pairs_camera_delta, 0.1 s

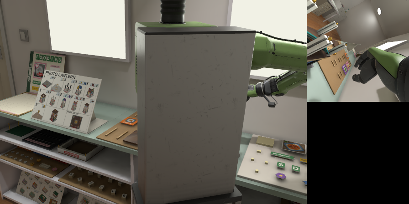R 368 4 1323, -32 52 79, -91 -41 -9, 24, tips 15 27 124, 24 66 126, 6 67 125, -10 40 66. Base. Camera 685, 1 -94 -35

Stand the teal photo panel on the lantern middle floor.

position x=+10 y=+4 z=-37 rotation rx=-1.3 ry=-10.6 rz=-0.2 grip=-1 thumb thumb_x=+0 thumb_y=+0 thumb_z=-1 index index_x=+0 index_y=-1 index_z=-1 ring ring_x=+0 ring_y=+0 ring_z=+0 | base forward=+0 left=+0 turn_left=+0.0
